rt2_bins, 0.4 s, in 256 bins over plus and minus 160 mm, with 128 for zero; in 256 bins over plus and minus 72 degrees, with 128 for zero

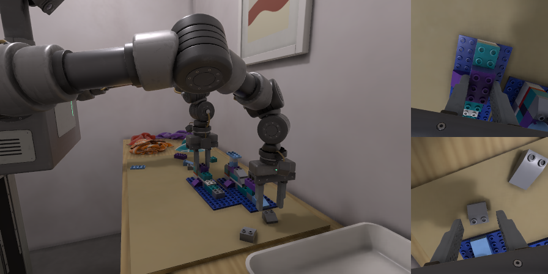R 645 -290 60, 0 1 -100, -99 11 0, 50. L 554 9 82, 0 0 -100, 100 7 0, 31. Base. Camera 301 -756 361, 32 92 -20, 94 -33 -1

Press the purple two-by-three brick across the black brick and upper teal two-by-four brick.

0 129 128 115 127 129 126 140 128 128 137 128 128 128 255 128 128 128
